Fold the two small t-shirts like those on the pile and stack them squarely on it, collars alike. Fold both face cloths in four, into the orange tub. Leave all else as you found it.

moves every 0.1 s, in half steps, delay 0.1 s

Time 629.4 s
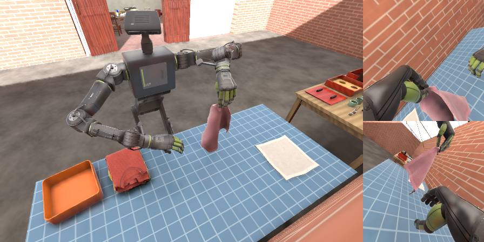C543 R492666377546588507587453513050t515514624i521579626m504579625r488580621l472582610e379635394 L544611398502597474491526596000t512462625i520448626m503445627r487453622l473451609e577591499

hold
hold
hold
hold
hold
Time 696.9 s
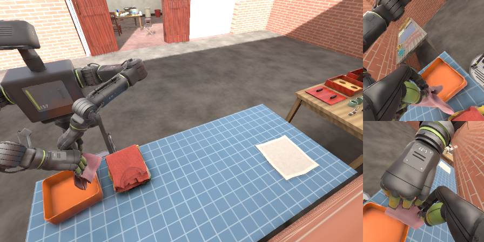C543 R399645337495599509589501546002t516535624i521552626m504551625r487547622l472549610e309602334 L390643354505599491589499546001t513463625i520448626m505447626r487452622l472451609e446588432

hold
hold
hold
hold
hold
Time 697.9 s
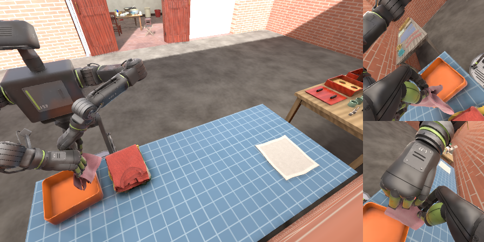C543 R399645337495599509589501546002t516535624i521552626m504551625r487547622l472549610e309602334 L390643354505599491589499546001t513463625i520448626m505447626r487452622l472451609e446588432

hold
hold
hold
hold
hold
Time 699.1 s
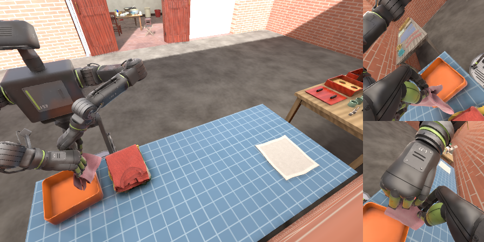C543 R399645337495599509589501546002t516535624i521552626m504551625r487547622l472549610e309602334 L390643354505599491589499546001t513463625i520448626m505447626r487452622l472451609e446588432

R493506507 L491506508
R491508508500498500500 L489506508500498500500
R491508508500498500500 L491506508500498500500
R493508507500496500500 L491508508500496500500
R493508507 L491508508
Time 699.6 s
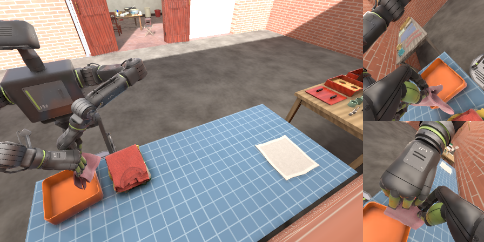C543 R397647338494599509588501548002t516535624i521552626m504551625r487547622l472549610e307603334 L388645355505599491588500548001t513463625i520448626m505447626r487452622l472451609e446588432

R493508509500498500500 L491508508500498500500
R493508507500498500500 L491506508498498500500
R493508507500496500500 L491506508498496500500
R493508507 L493508507
R491508508500498500500 L493508507500498500500
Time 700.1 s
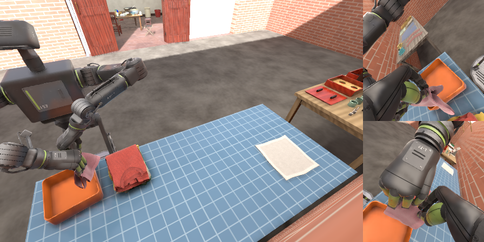C543 R396649340494599509586501551002t516535624i521552626m504551625r487547622l472549610e306605333 L386647357505599491586500550001t513463625i520448626m505447626r487452622l472451609e446588433

R491508508500498500500 L491508508500498500500
R493508507500498500500 L491508508500498500500
R493508507500498500500 L491508508500498500500
R493508507500498500500 L491508508500498500500
R495510507500498500500 L491508508500496500500
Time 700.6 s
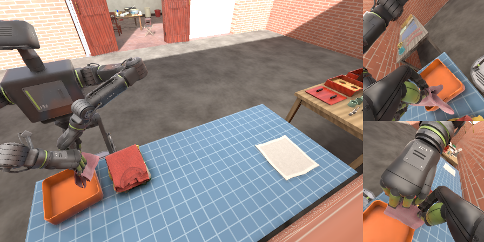C543 R394651341494599509585501552002t516535624i521552626m504551625r487547622l472549610e304606332 L384649358505599491585500552001t512463625i520448626m505447626r487452622l472451609e446588433

R495510507500496500500 L493508507
R493510505 L493510505500498500500
R493508505 L491510506500498500500
R493508505500498500500 L491510508
R493510505 L493508507500498500500e496490499
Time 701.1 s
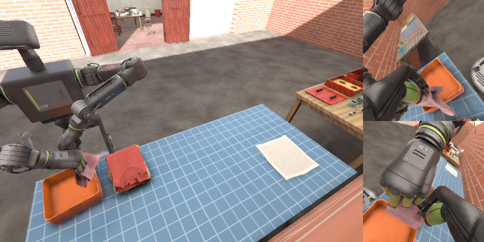C543 R393653343494599509584501554002t516535624i521552626m504551625r487547622l472549610e303607332 L382651360505599491584500554001t512463625i520448626m505447626r487452622l472451609e446587433

R495510505500498500500 L493510505e496490499
R495510505 L493510505500498500500e498496498
R493510505500498500500 L493510505e500500498
R495510505 L493510505500498500500e500498498
R495512505500498500500 L493510505e500498498
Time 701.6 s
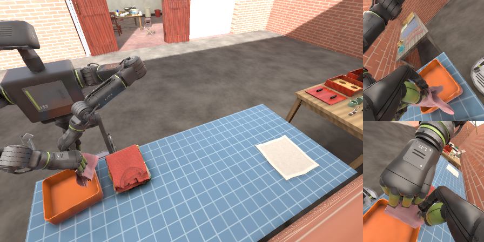C543 R392656344494599509583500555002t516535624i521552626m504551625r487547622l472549610e302609332 L381653361505599491584500555001t512463625i520448626m505447626r487452622l472451609e445586432

R495512505 L493510505500498498500e500498498
R494512503500498498500 L493510505e497500494
R494512503 L494512503500498500500e497500494
R496510503 L494512503
R496510503 L495510505
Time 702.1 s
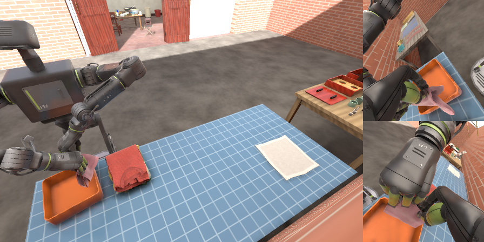C543 R391659345494599509583500556002t516535624i521552626m504551625r487547622l472549610e301610331 L380656361506599492583500556001t512463625i520448626m505447626r487452622l472451609e445586431

R494512503500498500500 L495510505
R494512501 L496512503
R496512499 L496512501
R498512498 L496512501
R498512500 L496512503500498500500
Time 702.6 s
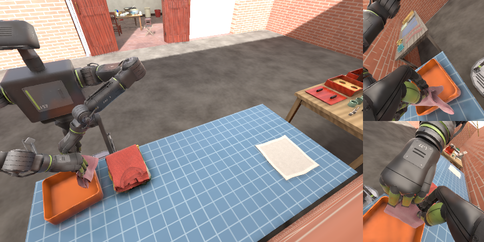C543 R390662345494599509582500557002t516535624i521552626m504551625r487547622l472549610e300612331 L379659361506599492583500556001t512463625i520448626m505447626r487452622l472451609e444587430

R498512500 L496512503
R496512501 L496512503
R498512500e500502500 L496512501
R498512500e498502500 L498512500
R498512500500500498500e500506500 L498510502
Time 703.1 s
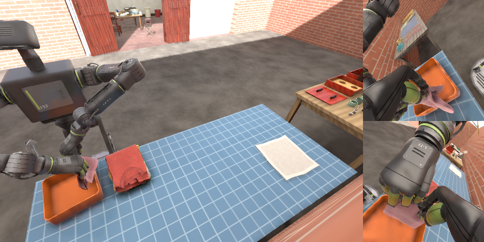C543 R390665345494599509582500557002t516535624i521552626m504551625r487547622l472549610e300613331 L378662361506600492582500557001t512463625i520448626m505447626r487451622l472451609e444588428

R498512500502500498500e498506498 L498510502500500498500
R498512500 L496512501e495502493
R496514501 L496514503
R500506498500500498500 L498508500
R498514498 L498514502
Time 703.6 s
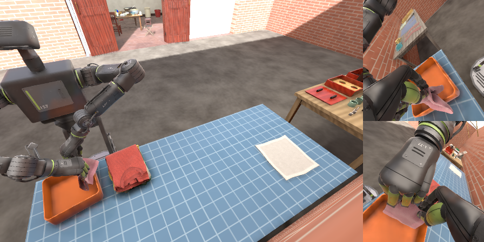C543 R389668345495599510582498557002t516535624i521552626m504551625r487547622l472549610e299615331 L378665361507599492582499557001t512463625i520448626m505447626r487451622l472451609e444588427

R498512500 L498512500
R498510500502500498500 L496512501
R498510500 L496512503502500498500
R496512499 L498512502
R496512499500500498500 L498512500
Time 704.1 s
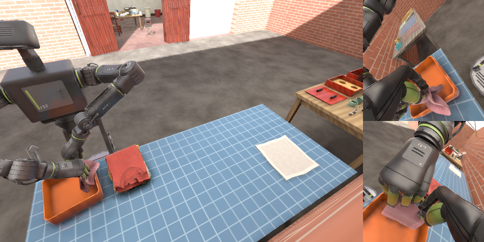C543 R389671344496599511582497557002t516535624i521552626m504551625r487547622l472549610e299617331 L378668361507599493582498557001t512463625i520448626m505447626r487451622l472451609e443589425

R498512500 L496512501
R498510498502500498500 L496512501
R496510499 L496510501500498498500
R493510497502500498500 L494510501502498498500
R493510497m501490495 L494510499
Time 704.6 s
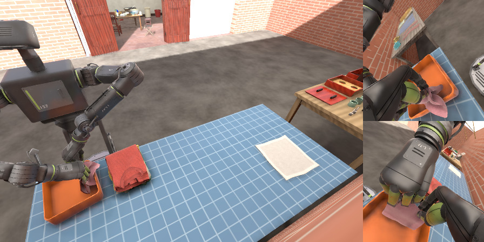C543 R389674344498599512582495557002t516535624i521552626m504552626r487547622l472549610e297620331 L377671360508599493582497557001t512463625i520448626m505447626r487451622l472451609e442590423

R493510497502500498500 L494512499
R493510497 L494510499500500498500
R491508497502500498500i498478490 L493508497
R491506495501500496500 L491506497502500498500
R491506493 L489506498e487496484
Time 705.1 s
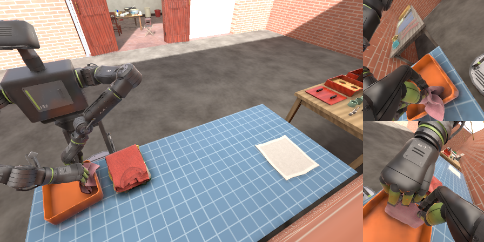C543 R387676343500599513582492557001t516535624i521552626m503552626r487547622l472549610e295622331 L376674359509599494582496557001t512463625i520448626m505447626r487451622l472451609e440590420

R491506493502500498500i498478490 L489506496e488492486
R491506495502500498500 L491506497500500498500e490496488
R491506495 L491506497
R491504495502500498500 L489506496502500498500
R489506494501500496500 L489506496
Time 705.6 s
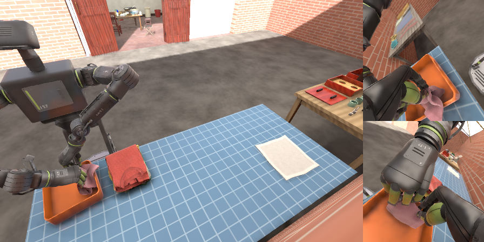C543 R385678341502599515582490556001t516535624i521552626m503552626r487547622l472549610e292624330 L373675358511599494582494557001t512463625i520448626m505447626r487451622l472451609e438590416

R489506494 L489504496
R491504495502498498500 L491504495
R491504495 L491504497502500498500
R491506493502500498500 L489506498
R489506494 L489506496
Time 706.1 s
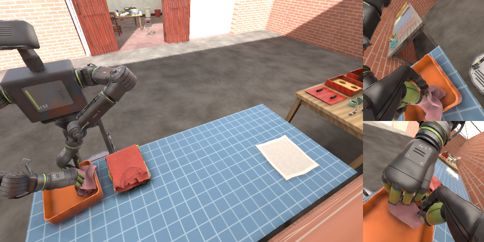C543 R382679340504599516581487557001t516535624i522552626m503552626r487547622l472549610e290626330 L371677356512599496582492556001t512463625i520448626m505447626r487451622l472451609e435590413

R489506496502500498500 L489506496
R491506495502500498500 L489506498500498498500
R491506495502500498500 L491506497
R491506495 L491506495502500498500
R491506495500500498500 L491506495
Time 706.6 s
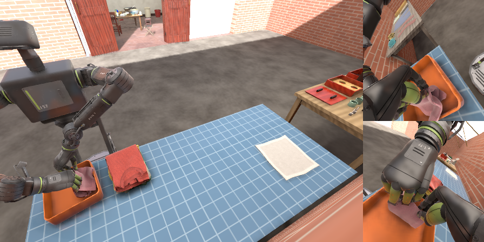C543 R380680338507598518581484556001t516535624i522552626m503552626r487547622l472549610e287628330 L369678355514599496582491557001t512463625i520448626m505447626r487451622l472451609e433591410

R493506495502500498500 L491506497
R493506495502500498500 L491508497
R491508495502500498500 L491508497502500498500
R491508495502500498500 L491508497
R491508495502500498500 L491508497
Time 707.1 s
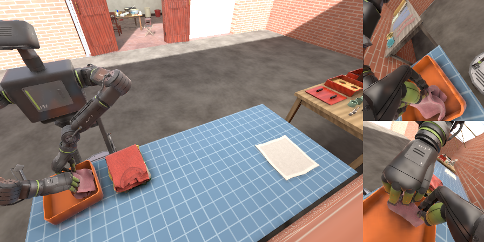C543 R378682336509598519581482556001t516535624i522552626m503552626r487547622l472549610e285629331 L367680353515599498582489556001t512463625i520448626m505447626r487451622l472451609e430592407

R491508495 L491508497
R491508495500500498500 L491508497500498498500
R491508495501500496500 L491508497
R493508497 L491508497502500498500
R493508495 L493508497e488498490
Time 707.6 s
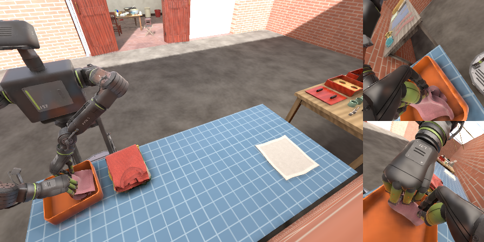C543 R376684335511597520581479555001t516535624i522552626m503552626r487547622l472549610e283632331 L364682352516599498581488557001t512463625i520448626m505447626r487451622l472451609e428593404

R493506495502500498500 L493506497
R491508495 L491506497500500498500
R491508497 L491508497
R491508497500498498500 L491508497
R491508495502498498500 L491508497
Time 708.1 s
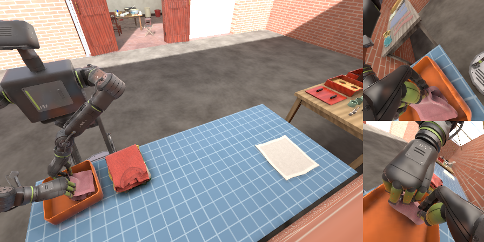C543 R374686334512597521580478555001t516535624i522552626m503552626r487547622l472549610e281633332 L362684350517599499581487556001t512463625i520448626m505447626r487451622l472451609e425593402

R493508495502500498500 L491508497502500498500
R493508497 L493508497
R491508497502500498500 L491508497e497514494
R491508497e496500501 L491508497e501520496
R493508495 L493508497e499520494
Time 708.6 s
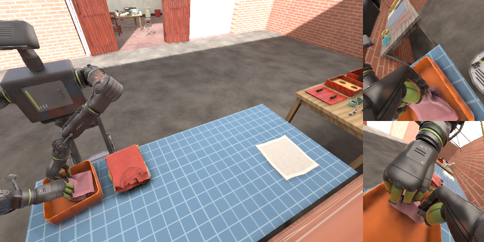C543 R372688332514596523580475555001t516536624i522552626m503552626r487547622l472549610e280635332 L360686349518598500581485556001t512463625i520448626m505447626r487451622l472451609e424596400

R493506495500500498500 L493508497500500498500e497516494
R491510497502500498500 L491510497e497518494
R491508497 L491508497e497518494
R493506495500500498500 L493506497502498500500e497516494
R493508495500500498500 L493508497e495514495
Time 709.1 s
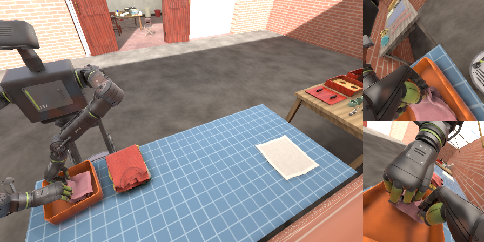C543 R370690331515596524579474555001t516536624i522552626m503552626r487547622l472549610e278635332 L359688347519598500581484556001t512463625i520448626m505447626r487452622l472451609e423601398

R493508497 L492510499500500498500e495516495
R493510497502500500500 L492508499e495514495
R493508497502500498500 L491506497e495512495
R493508497 L491510497e493514493
R491508495 L491510497502500500500e495516495
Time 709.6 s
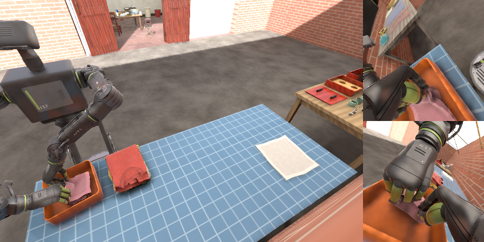C543 R368692330517595525579472555001t516536624i522552626m503552626r487547622l472549610e277637333 L357690346520598501581483556001t512463625i520448626m505447626r487451622l472451609e422605397

R493508495500500498500 L493508497
R493508497502500498500 L494508499500500498500
R493508497 L492508499
R491508497 L491508497e493512495
R493508497 L491508497e497518496
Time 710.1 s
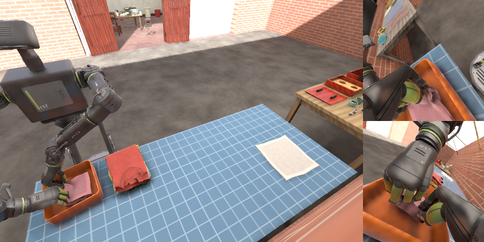C543 R366694328518595525579471554001t516536624i522552626m503552626r487547622l472549610e276639333 L355692345521598501581482556001t512463625i520448626m505447626r487451622l472451609e420607395

R493508497500500498500 L494508499e495516497
R495506495 L493508497500500500500e491510493
R491514497502500500500 L492512499
R493504495 L491504495
R494510499 L494512499
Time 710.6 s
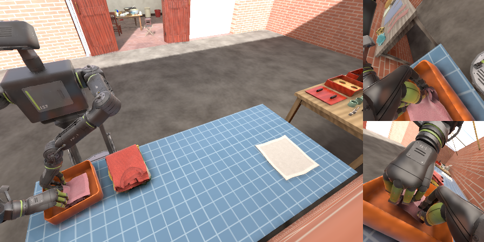C543 R364696327519595526578469554001t516536624i522552626m503552626r487547622l472549610e276640334 L353694343521598502581482556001t512463625i520448626m505447626r487451622l472451609e419610394

R496504499 L496506501
L498502502500500498500
hold
hold
hold
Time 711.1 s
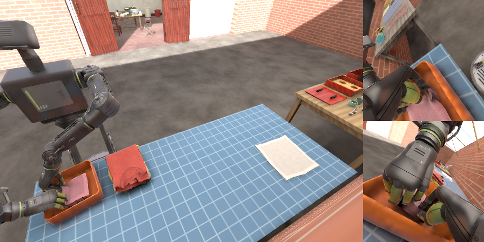C543 R364697327519595526578469554001t516536624i522552626m503552626r487547622l472549610e276640334 L352695343522598502581481556001t512463625i520448626m505447626r487452622l472451609e418611394

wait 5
R500502500500500498500t502530487i497480491m501490495r500501500l500501500 Lt506469486i499516493m500510495r501501500l500499500
Rt501519492i499490495m501497497r500506500l499505500 Lt505481492i500507496m499503497r500495500l499495500
R498500498t499503498i499504499m501507499r499516502l499513500 Lt502498498i499492500m499494498r500490500l499489501
Rt498495500i499510499m501511500r500511500l499516501 L498500500t500506499i496489500m499490499r500488499l499488500
R498500500t498493501i498510499m501510500r501507499l501510500 Lt502509501i498489500m500491500r501492499l500489500
R498500500t498493501i499508499r501505499l501505499 L498500500500498500500t502509501i498492499m500494500r501494500l501494499
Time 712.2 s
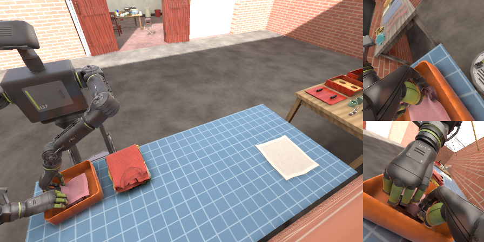C543 R363697326520595526578469554011t516534624i522560626m504560626r487559623l471563610e275640334 L352695343521598502581481556010t514465623i522440625m504439625r487441622l472440610e418611394

R498498498t499495501i499503500m500502500 L498498498t501504501i499497500m500498500l501496500
R496496499t499497500i500499500r500503500 L495496497t500501500
R494494499m500499500l500501500 L495494497t500499500i501502500m500501500
R494492499t500501500 L494492499i501501500
R495488497t501502500 L494488499500500502500
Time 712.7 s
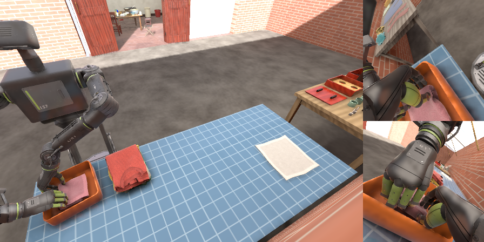C543 R362696325520595526578469554021t514528625i521563625m504564626r488564622l472566609e274640334 L351694342521598502580481557019t515470624i521436625m504436625r488437622l473434609e417610393

R493484497 L493484497
R494480499498498502500 L495482497
R494478499 L494480499498500502500
R498470498495500507500 L494470501497500505500
R502462500492502512500e500462488 L499462504495500507500
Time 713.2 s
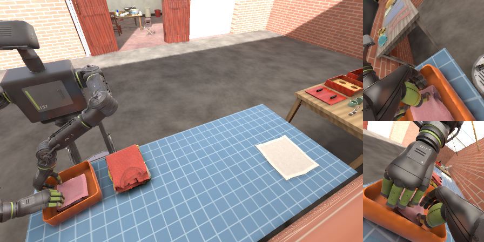C543 R360691324518595525578471555018t515530625i521563625m504563626r488564622l472566609e273636333 L349689341520598502581483557018t515470624i521436625m504437625r488437622l473434609e417608393

R506456501490500514500e506456487 L499458506493500507500
R506460499492500513500e510460488 L499460506495500507500
R502476502495500509500e507476493 L499476506497500505500
Re504494497
hold
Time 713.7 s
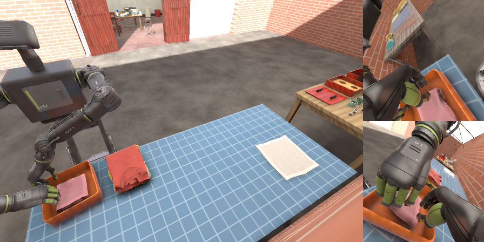C543 R361682323508598518581482556018t515530625i521563625m504563626r488564622l472566609e274628330 L349680342514599497581490557018t515470624i521436625m504437625r488437622l473434609e421604396

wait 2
L500500502
R503500504
R503500504
R503500504
hold
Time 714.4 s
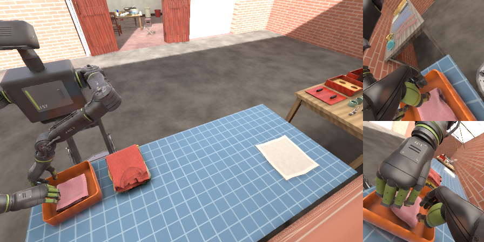C543 R361682323509598519581482556018t515530625i521563625m504563626r488564622l472566609e274628331 L349680342514599497581490557018t515470624i521436625m504437625r488437622l473434609e421604396

hold
hold
R497476484494508503500t500494500i500507500m500506500r500507500l500507500 L514482514499494506500t500506500i500494500m500494500r500493500l500493500
R495452468489514508500 L528464524498488511500
R494442463488518510500r500505500l500505500 L537456528496484513500m500495500e550476544
R494448466488520510500 L539458530498482512500e549474549
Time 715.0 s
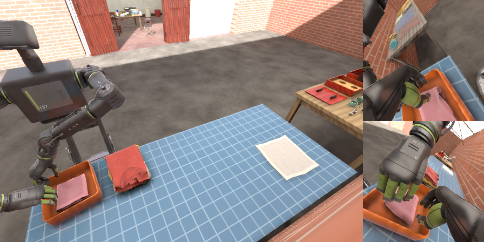C543 R361675319506599513585488551029t515525625i521569625m504569626r487570622l472572609e273622330 L352674345510599497578495562029t515475624i521431625m504431625r488431622l473428609e428601402

R493460473489522508500 L539466528500482510500
R491474481491524508500 L536476524501480506500
R489484486493526507500 L536484520502476502500
R489488486493528507500e482474501 L538488520504476501500
R490488488495530507500e484468501 L539490518504474499500
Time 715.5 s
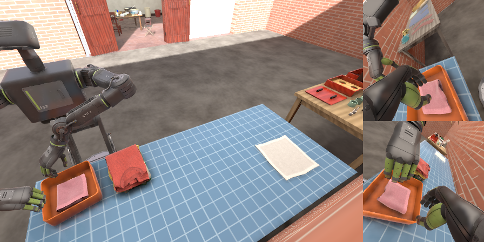C543 R358667311500600504595499531031t515524625i521570625m504569626r487570622l472572609e268615329 L363667351503600498565499576030t515476624i521430625m504430625r488430622l473428609e437597413

R490488489495534507500e482470501 L541490515504472499500
R490492491495534507500 L541492515506470499500
R492492491497534507500 L542492511506470499500
R495494493497536507500 L542494509506468499500
R495496495499536506500 L542496507506468499500
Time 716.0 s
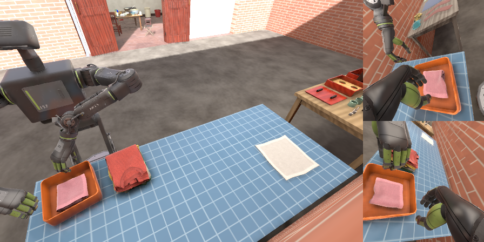C543 R356664308494600501600506500031t515524625i521570625m504569626r487570622l472572609e264608330 L374664355503600503542496591030t515476624i521430625m504430625r488430622l473428609e442595421

R495496497499538504500 L539496504506468499500
R496498499498538502500 L537496502506468499500e504488512
R500498502500536500500 L534498498504468499500e504490510
R503502504500536500500 L532500497502468500500e503496506
R507502507500536498500 L531502493500468500500e503500504
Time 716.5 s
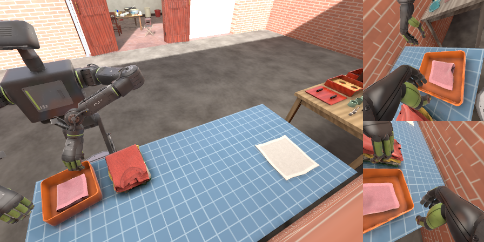C543 R355663307492600503594508466031t515524625i521570625m504569626r487570622l472572609e263604330 L384663355501600509512491599030t515476624i521430625m504430625r488430622l473428609e444594424

R510502511500536498500 L531502491498470500500e500500502
R512502514500534498500 L532502487498470498500
R515500518498534498500 L532502483498470498500
R517504519498532498500 L531504479496472499500
R517504519497532496500 L531506477496474499500
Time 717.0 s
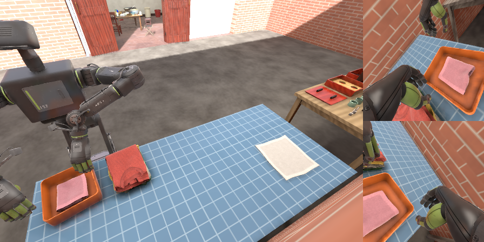C543 R359664310495600504578506438031t515524625i521570625m504569626r487570622l472572609e267602330 L393664351499600507483492598030t515476624i521430625m504430625r488430622l473428609e444594424

R518504521497530496500e530490497 L530504475495474497500
R520504523497528496500 L526504473495476497500
R520506523497528496500 L526506473493478497500
R520508523497526496500 L524508474494478499500
R520506523495524497500 L522506474496480499500
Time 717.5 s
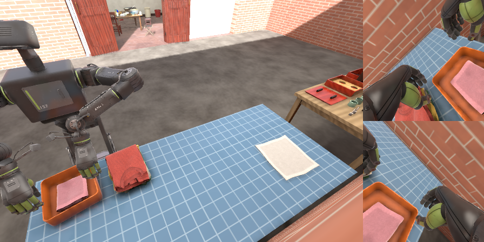C543 R364665316499600502559503419031t515524625i521570625m504569626r487570622l472572609e275601329 L401665344499600503461497592030t515476624i521430625m504430625r488430622l473428609e442596420

R518506521496520499500 L516506477495482497500e487500480
R511504514498512498500 L510504486
hold
hold
L498500502500500500500
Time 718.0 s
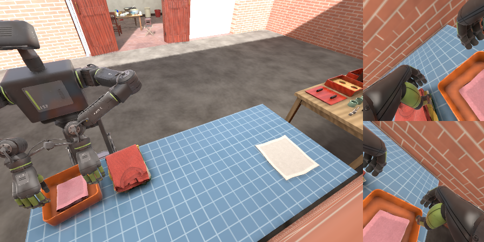C543 R367666319501600500549500413031t515524625i521570625m504569626r487570622l472572609e280602329 L404666339500600500452500588030t515476624i521430625m504430625r488430622l473428609e440596418

hold
hold
R498502500
L501500504
R498502500
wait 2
R498500502 B500501500
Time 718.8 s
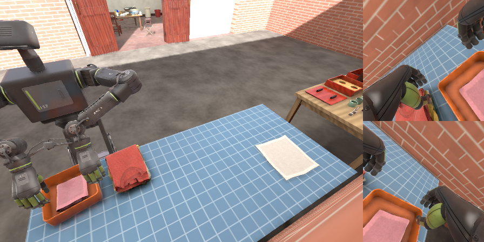C543 R367666319501600500549500413031t515524625i521570625m504569626r487570622l472572609e280602329 L405666340500600500452500588030t515476624i521430625m504430625r488430622l473428609e441596418

B501504500
B501508500
B502513499
B503517499
B504521499
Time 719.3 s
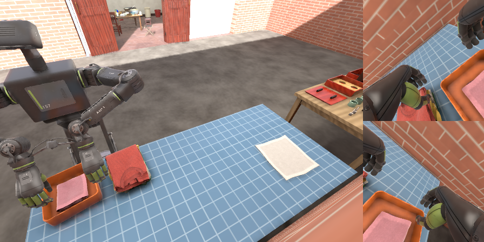C543 R372666320501600500549500413031t515524625i521570625m504569626r487570622l472572609e284602331 L409666341500600500452500588030t515476624i521430625m504430625r488430622l473428609e446596419

B504524499
B504528499
B505532499
B506537499
B506540499
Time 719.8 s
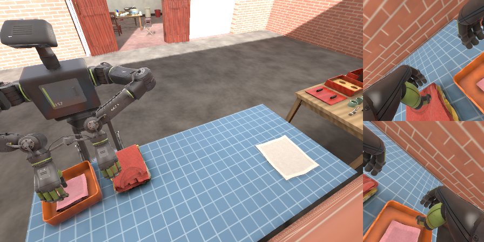C543 R387666326501600500548500412031t515524625i521570625m504569626r487570622l472572609e299602336 L424666346500600500452500588030t515476624i521430625m504430625r488430622l473428609e461596424

B507543498
B508546498
B508550498
B508552498
B509555498
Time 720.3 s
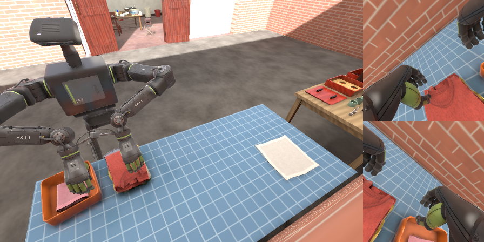C543 R411666334501600500548500412031t515524625i521570625m504569626r487570622l472572609e323602346 L448666354500600500453500588030t515476624i521430625m504430625r488430622l473428609e485596432

B509558498
B510560498
B510562498
B510564498
B510565497
